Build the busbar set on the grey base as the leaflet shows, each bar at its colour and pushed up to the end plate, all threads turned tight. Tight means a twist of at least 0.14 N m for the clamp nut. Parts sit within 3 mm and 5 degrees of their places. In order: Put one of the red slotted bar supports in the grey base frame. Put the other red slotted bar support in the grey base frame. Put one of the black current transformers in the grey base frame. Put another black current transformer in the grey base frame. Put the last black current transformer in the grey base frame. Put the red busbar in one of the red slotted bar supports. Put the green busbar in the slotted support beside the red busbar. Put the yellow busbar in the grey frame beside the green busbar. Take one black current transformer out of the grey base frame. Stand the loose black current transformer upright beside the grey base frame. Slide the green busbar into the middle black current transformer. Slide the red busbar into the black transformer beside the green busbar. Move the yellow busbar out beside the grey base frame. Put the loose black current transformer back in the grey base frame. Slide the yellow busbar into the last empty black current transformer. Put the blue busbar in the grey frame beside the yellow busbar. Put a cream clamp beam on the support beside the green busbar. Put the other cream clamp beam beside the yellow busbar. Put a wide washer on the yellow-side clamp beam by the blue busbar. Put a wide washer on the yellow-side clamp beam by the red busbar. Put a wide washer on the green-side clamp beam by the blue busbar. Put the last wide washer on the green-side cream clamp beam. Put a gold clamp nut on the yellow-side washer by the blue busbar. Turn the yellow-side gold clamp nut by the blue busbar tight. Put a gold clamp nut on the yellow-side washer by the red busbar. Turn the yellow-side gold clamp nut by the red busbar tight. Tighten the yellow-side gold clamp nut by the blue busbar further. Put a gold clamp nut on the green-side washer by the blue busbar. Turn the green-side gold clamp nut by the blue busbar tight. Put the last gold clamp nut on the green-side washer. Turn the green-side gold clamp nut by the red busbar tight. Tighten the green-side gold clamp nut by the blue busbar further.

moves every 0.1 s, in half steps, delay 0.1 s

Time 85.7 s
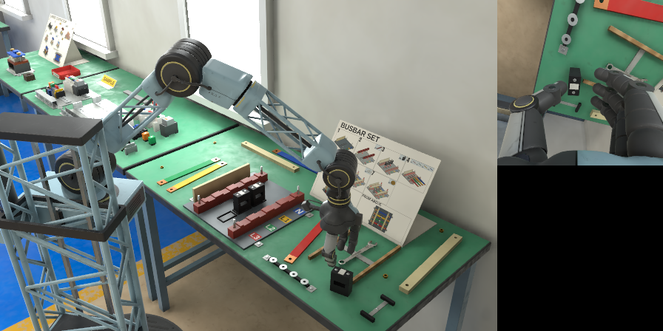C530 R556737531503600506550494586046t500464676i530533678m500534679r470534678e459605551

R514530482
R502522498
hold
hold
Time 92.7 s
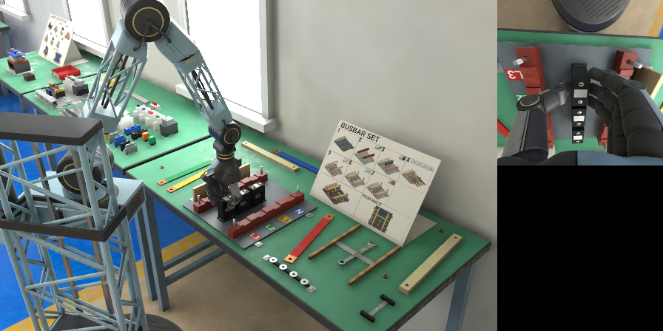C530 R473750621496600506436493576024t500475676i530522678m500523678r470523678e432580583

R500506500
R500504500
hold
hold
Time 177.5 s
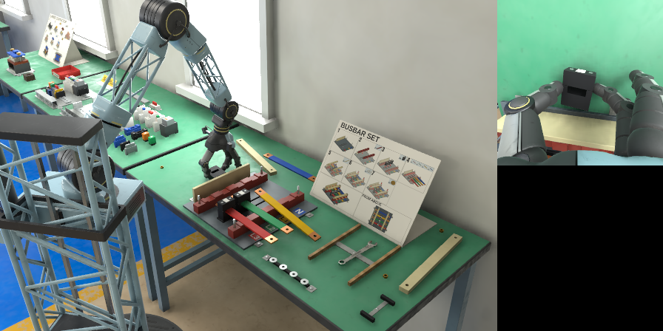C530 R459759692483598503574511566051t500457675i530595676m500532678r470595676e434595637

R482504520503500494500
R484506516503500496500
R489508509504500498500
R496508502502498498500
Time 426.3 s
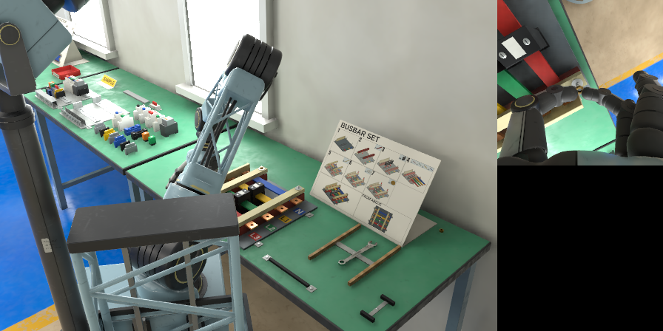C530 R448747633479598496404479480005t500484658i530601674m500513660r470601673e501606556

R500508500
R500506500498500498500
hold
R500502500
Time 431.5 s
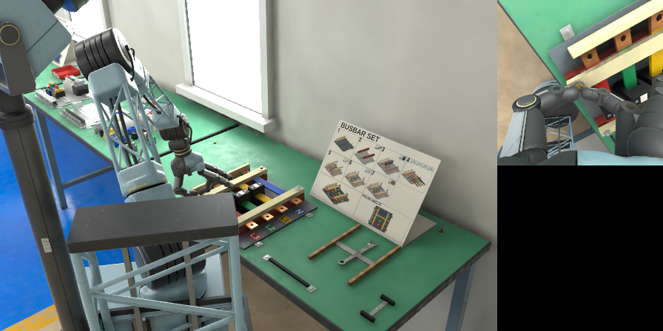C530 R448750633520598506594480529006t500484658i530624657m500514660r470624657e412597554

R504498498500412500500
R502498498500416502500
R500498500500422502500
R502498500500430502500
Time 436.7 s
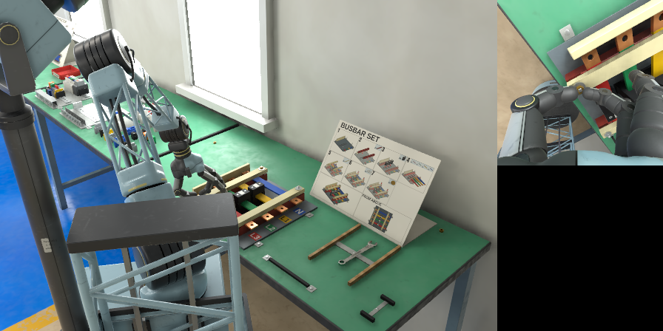C530 R448751633520598506594479528006t500485657i530594676m500514660r470595676e412598554

R502502498500410502500t500498500m500501500
R500500498500414500500t500498500m500502500
R500500498500420500500t500497500i500504498m500503500r500504498
R502500498500428502500t500498500
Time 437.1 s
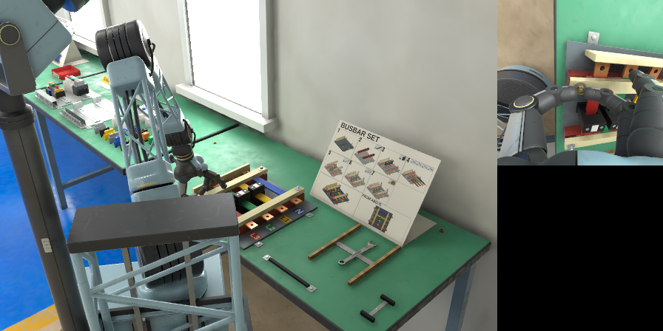C530 R448751633513598516558479579011t500482657i530595676m500517660r470596676e428591553

R502500500500434502500m500502500
R502500500500438502500m500501500
R500498500500440502500i500509496m500499500r500509495
R502498500500440502500i500517490r500517490
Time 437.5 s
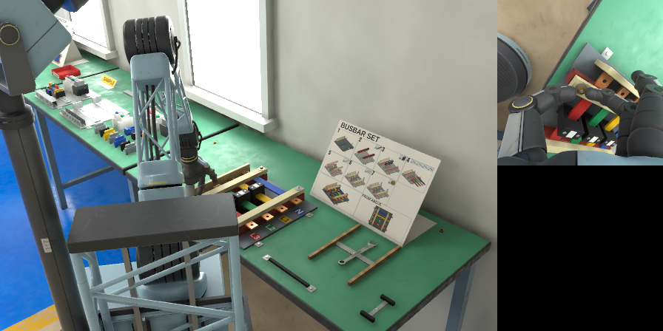C530 R448751633504598521515479597014t500481657i530600673m500518660r470601673e444589552

R502500500500442502500i500516491r500519488
R502500500498442502500i500514491r500515489
R502500500498440502500i500510492r500510493
R504500501500440502500i500508494r500506495
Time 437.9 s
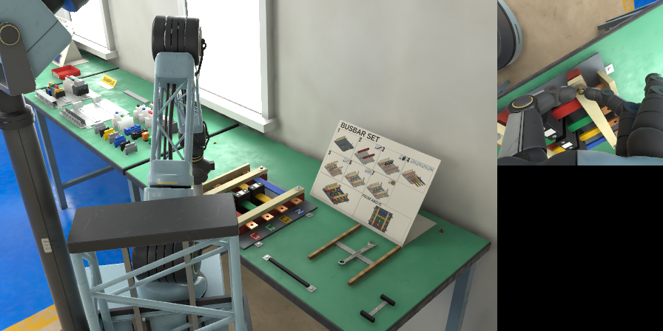C530 R448751633496598520477480595012t500481657i530618663m500517660r470620661e456589552

R502500502500438502500i500506495
R502500502500434502500
R502500502500430502500r500501499
R502500500498424500500
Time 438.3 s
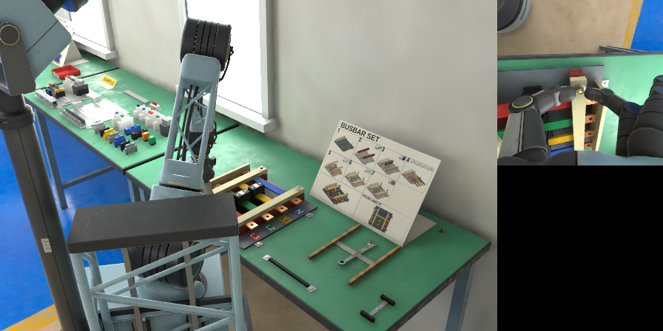C530 R448751633486598515430479569012t500481657i530625657m500517660r470624657e477593553

R502500502498414500500
R501500504500408502500t500502501m500498500
R502502504500404502500t500504501m500495500
R500500502500408502500t500505500m500495500
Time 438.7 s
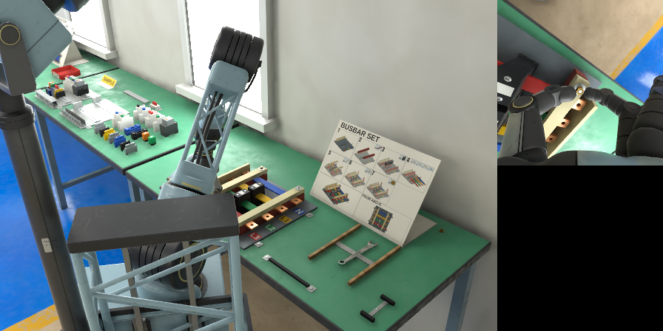C530 R448751633480598502402480509009t500482658i530625657m500515660r470624657e495602556

R500500502500438502500t500505500m500495500
Rt500500499m500499499
R498502498498532500500t500501498i500498502m500495496r500498502
R498502496498576498500t500503497i500494505m500491494r500493506
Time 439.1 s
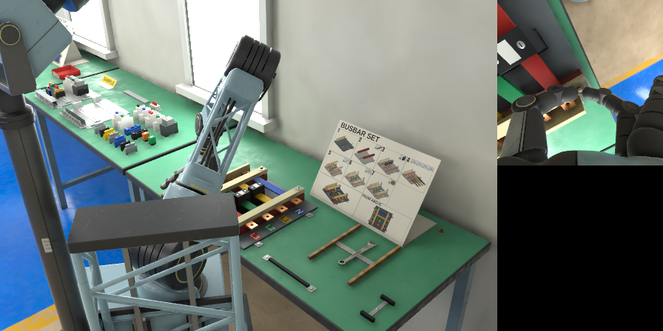C530 R448751633479598497403479485006t500484658i530625657m500514661r470624657e500607557

R499500496500596498500t500505497i500493506m500490494r500493506
R499500496500598500500i500492506r500492506
R499500496500592500500i500492506m500490495r500492506
R499500496500584500500i500492506r500492506
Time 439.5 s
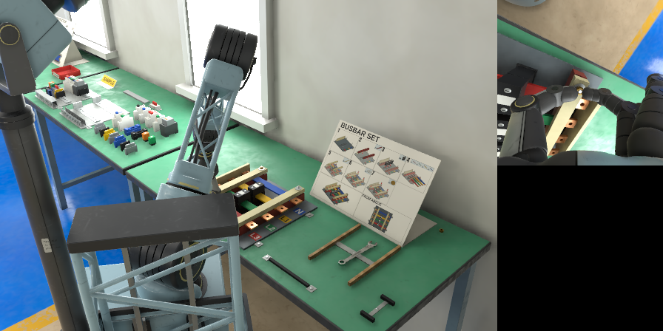C530 R448751633482598510416479550006t500484658i530616664m500513660r470616664e487598554

R499500496500578498500i500492505r500492505
R499500496500572498500i500492505r500492505
R500502498500566500500i500492505m500489494r500492505
R500502498500564500500i500492505r500492505
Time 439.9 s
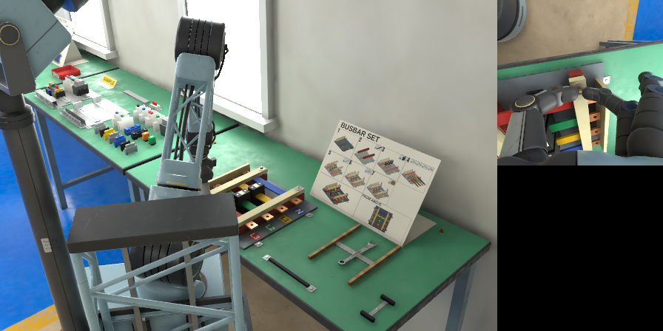C530 R448751633490598518455479587006t500485658i530607670m500514660r470606670e470591553

R500502498500562498500i500493504r500492504
R499502496500560498500
R499502496500560498500
R501502496498562500500i500498501r500497501
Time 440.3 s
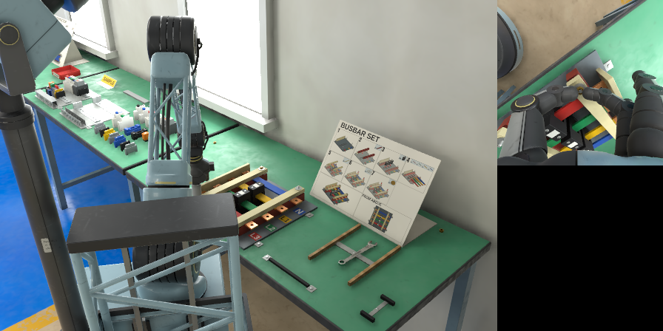C530 R448751633499598521498479598006t500485657i530599675m500514660r470597675e454589553

R499502496498562500500
R501502496500562498500
R499502496500562498500
R499502496500568498500
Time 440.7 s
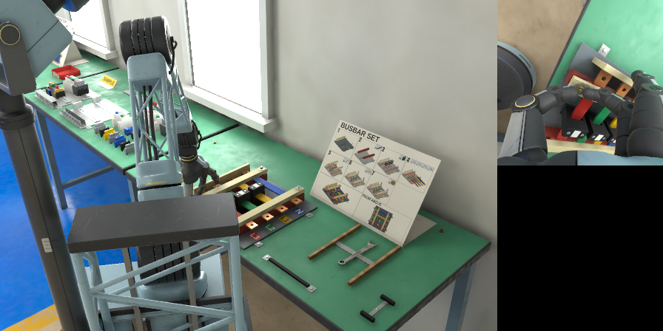C530 R448751633509598518546480586006t500485657i530598675m500514661r470595676e434590553

R500502498500574498500
R500504498500578498500
R500504498500588498500
R502504498500592498500
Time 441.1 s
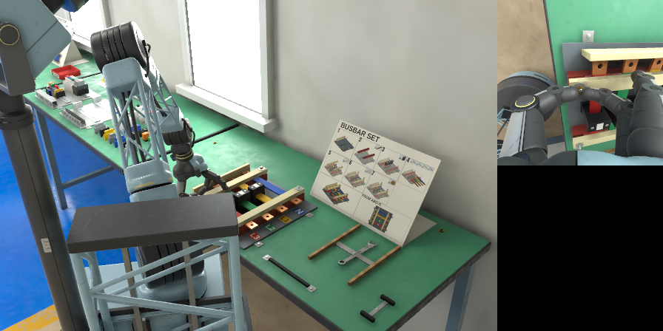C530 R448751633517598511582480553006t500485657i530598675m500514660r470595676e421594553

R500502498500562498500
R500502498500524498500
hold
R502502498500500500500
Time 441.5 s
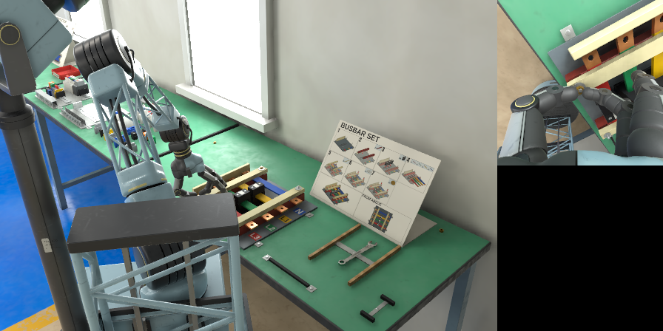C530 R448751633520598504596479520006t500485657i530598675m500514660r470595676e410599555

hold
hold
R500502498500504500500t500504499i500499500m500491495
R499502496500500500500t500501499m500496498
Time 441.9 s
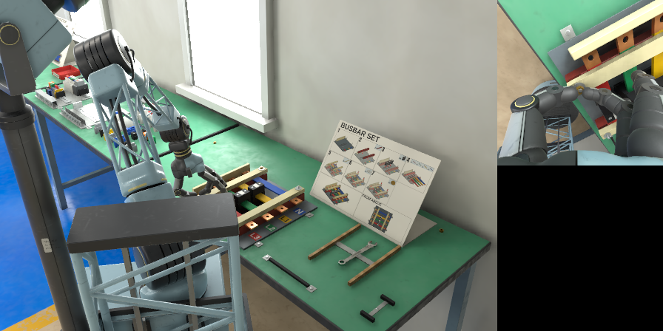C530 R448751633520598504596480520006t500484657i530598675m500514660r470595676e410599555

R499502496500464500500t500499500i500501500m500501500
R499502496500424500500i500501500
R499502496500410500500t500498500m500501500
R500502498500414500500t500498500m500501500
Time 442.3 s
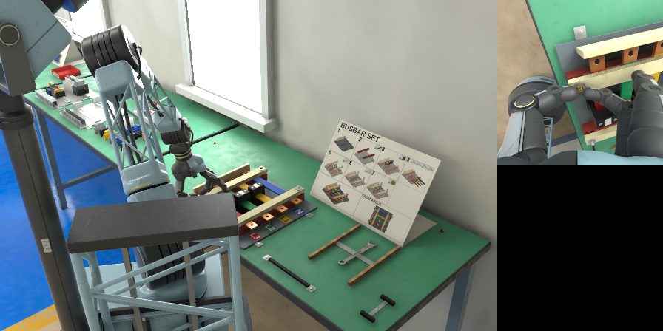C530 R448751633518598511583479552008t500484657i530598675m500515660r470595676e415596554

R500500498500422500500t500497500m500502500
R500500498500430502500t500498500
R502500500500436502500t500499500
R502500500500438502500
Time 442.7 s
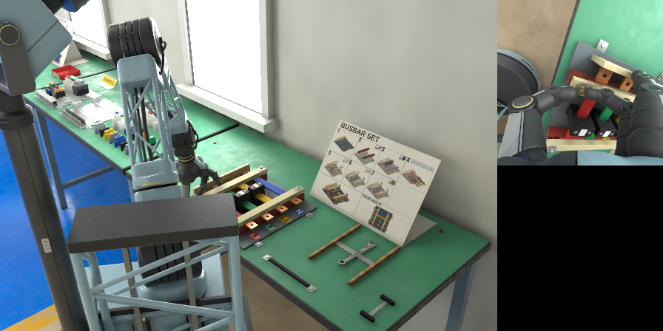C530 R448751633510598519542479588013t500481657i530598675m500517660r470595676e431591553

R502500500500438502500
R502498500500440502500
R502500500498442502500i500511494r500512494
R502500500498442502500i500518488r500520489
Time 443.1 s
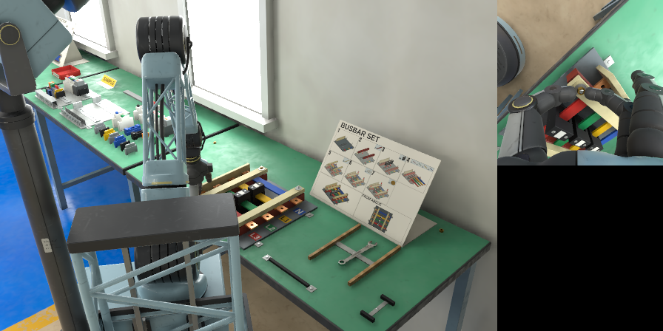C530 R448751633500598521498479598013t500481657i530598675m500517660r470595676e447589552

R504500499500440502500i500518488r500520488
R504500499500440502500i500515489r500516489
R502500502500438502500i500510492r500511491
R500500502500434502500i500506495r500507494
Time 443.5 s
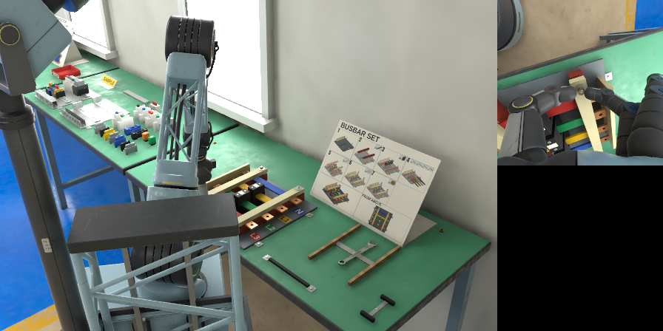C530 R448751633491598519456480587013t500481657i530620661m500517660r470619662e464590553

R502500502500428502500r500504496
R502500502498424500500t500500501i500504497
R502500502498416500500i500502498e594542512
R500500502500408502500t500502501m500497500r500501499
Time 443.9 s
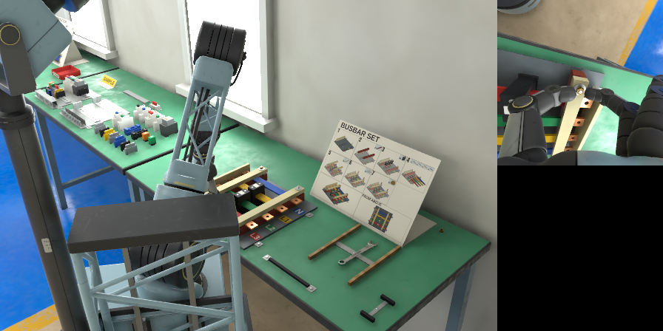C530 R448751633483598511416480551013t500481658i530624658m500517660r470624657e481595554

R502500504500404502500t500505500m500495500
R500502502500408502500m500495500
R498502502498438502500t500504500m500494500
Rt500500499m500498499
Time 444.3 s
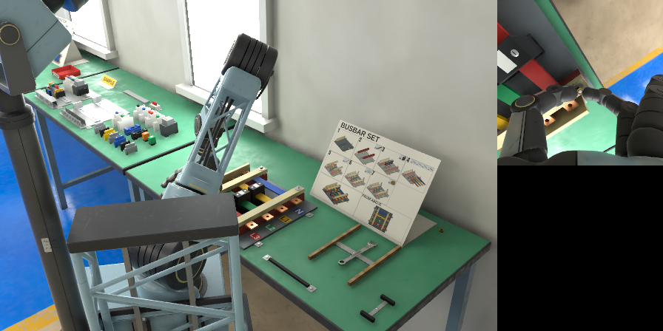C530 R448751633480598498403480487006t500484658i530622659m500514661r470624657e499605557

R498502498500532500500t500501498i500501499m500495496r500498502
R498502496500578498500t500504497i500497502m500491494r500495504
R499500496500596498500t500506497i500493505m500490495r500493506
R499500496500598500500i500492506r500492506
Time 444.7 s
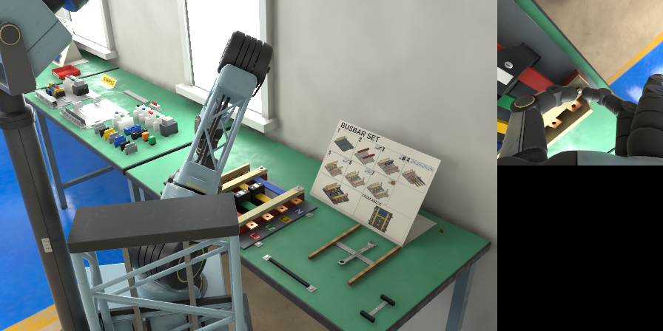C530 R448752633481598505405480526006t500484658i530615665m500513660r470620660e492600555

R499500496500592500500i500495504m500490495r500492506
R499502496500584500500i500498501r500492506
R499502496500578500500r500492505
R499502496500572498500r500492505
